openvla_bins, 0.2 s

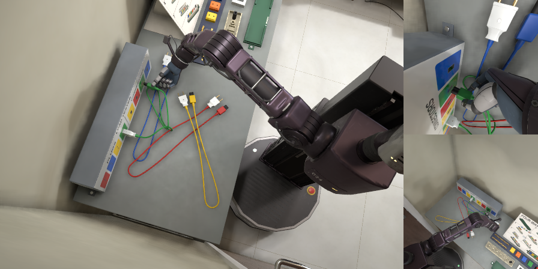R -173 -175 1128, -70 68 -22, -7 23 97, 8, tips 13 25 104, 13 53 105, 5 38 53, -8 36 46, -18 35 42. Base. Camera 1915, 6 -27 -96

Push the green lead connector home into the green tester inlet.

129 128 128 128 128 128 0 127 117 134 126 138 134 128 128 127 128 128 128 128 128 128 128 128 128
